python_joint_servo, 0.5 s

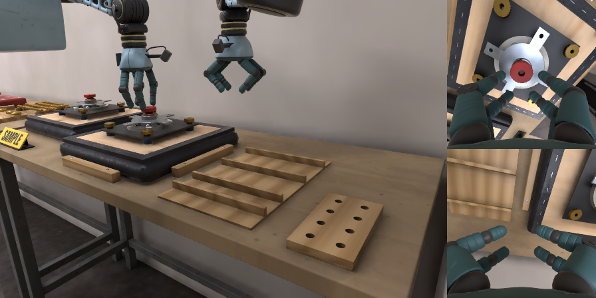R joints 66 52 -69 106 76 -95 -49, 464 -216 149, 0 0 -100, -18 98 0, 38, tips 19 -27 112, 19 27 111, -19 27 111, -19 -27 111. L joints 98 17 -109 113 -89 72 -58, 347 -3 130, 0 -1 -100, -89 -46 0, 50, tips 19 34 131, 19 -32 131, -19 -21 129, -19 20 129. Torso joints 726. Base. Camera -182 -669 255, 76 58 -30, 60 -80 -3
right.servo_j([1.154, 0.905, -1.203, 1.857, 1.333, -1.664, -0.859])
right.gripper.move(0.038)
right.move_thumb(0.019, -0.027, 0.112)
right.move_index(0.019, 0.027, 0.111)
right.move_middle(-0.019, 0.027, 0.111)
right.move_ring(-0.019, -0.027, 0.111)
left.servo_j([1.714, 0.299, -1.894, 1.974, -1.557, 1.248, -1.014])
left.gripper.move(0.050)
left.move_thumb(0.019, 0.034, 0.131)
left.move_index(0.019, -0.032, 0.131)
left.move_middle(-0.019, -0.021, 0.129)
left.move_ring(-0.019, 0.020, 0.129)
torso.move(0.726)
base.move(0.000, 0.000, 0.000)

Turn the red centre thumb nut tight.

right.servo_j([1.152, 0.905, -1.204, 1.856, 1.331, -1.662, -0.859])
right.move_thumb(0.019, -0.027, 0.111)
right.move_index(0.019, 0.028, 0.111)
right.move_ring(-0.019, -0.026, 0.111)
left.servo_j([1.860, 0.667, -1.862, 2.211, -1.454, 1.339, -1.168])
left.gripper.move(0.048)
left.move_thumb(0.019, 0.032, 0.130)
left.move_middle(-0.019, -0.032, 0.131)
left.move_ring(-0.019, 0.032, 0.131)
torso.move(0.727)
